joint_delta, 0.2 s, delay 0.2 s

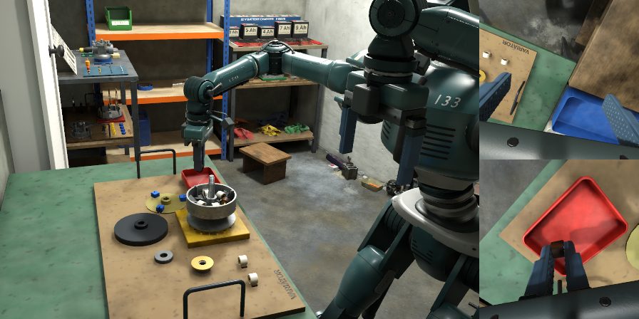R joints 103 79 -111 101 -89 82 -118, 409 -441 64, 0 0 -100, 65 76 0, 14. L joints 125 40 -93 100 -60 105 -117, 402 165 325, 1 0 -100, 0 100 0, 110. Torso joints 379. Base. Camera 884 618 599, -45 -79 -41, -88 48 4

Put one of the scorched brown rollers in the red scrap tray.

R493497497499497491502486 B500500500
